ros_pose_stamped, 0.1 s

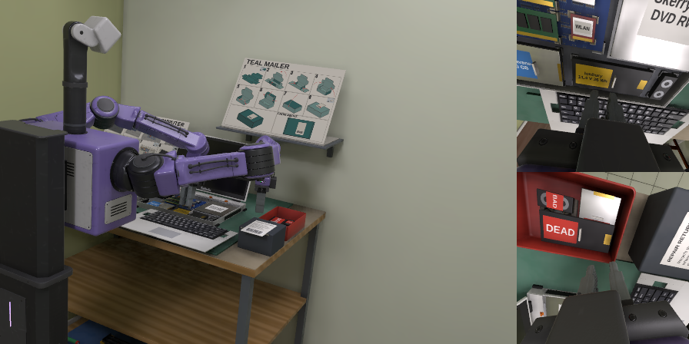R 540 -368 910, -1 1 -100, -92 -39 0, 22. L 475 -107 884, -25 -1 -97, 0 -100 1, 16. Base. Camera -1002 -1055 1486, 88 40 -26, 44 -89 10
right_pose: {position: {x: 0.5403, y: -0.3683, z: 0.9096}, orientation: {x: -0.835, y: 0.551, z: 0.004, w: 0.001}}
right_gripper: {position: 0.0224}
left_pose: {position: {x: 0.4750, y: -0.1075, z: 0.8843}, orientation: {x: 0.992, y: 0.001, z: -0.124, w: 0.006}}
left_gripper: {position: 0.0164}
base: {forward: 0.0000, left: 0.0000, turn_left: 0.000}

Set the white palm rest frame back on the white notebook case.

right_pose: {position: {x: 0.4992, y: -0.3413, z: 0.9088}, orientation: {x: -0.912, y: 0.409, z: 0.014, w: -0.001}}
left_pose: {position: {x: 0.4485, y: -0.0747, z: 0.8829}, orientation: {x: 0.995, y: 0.000, z: -0.096, w: 0.006}}
